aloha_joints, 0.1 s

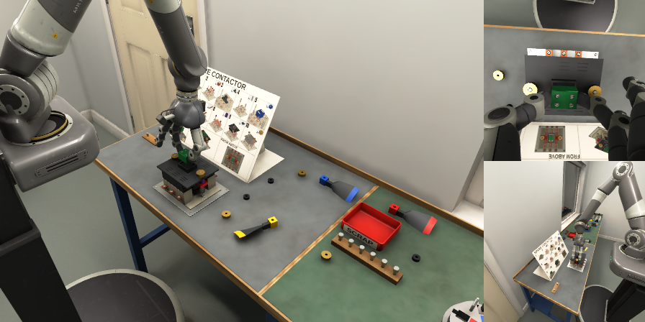R joints 39 33 32 132 -44 37 -82, 408 -58 151, -13 2 -99, -6 100 3, 34, tips 0 -30 175, 30 96 176, 0 27 178, -30 95 176. Torso joints 826. Base. Camera -90 -890 831, 52 60 -60, 75 -66 -1
[0.679, 0.578, 0.564, 2.301, -0.760, 0.640, -1.426, 0.22, 0.000, -0.030, 0.175, 0.030, 0.096, 0.176, 0.000, 0.027, 0.178, -0.030, 0.095, 0.176, 0.826, 0.000, 0.000, 0.000]

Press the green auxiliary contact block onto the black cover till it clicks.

[0.662, 0.590, 0.546, 2.301, -0.771, 0.624, -1.399, 0.12, 0.000, -0.012, 0.170, 0.030, 0.096, 0.176, 0.000, -0.001, 0.167, -0.030, 0.095, 0.176, 0.826, 0.000, 0.000, 0.000]
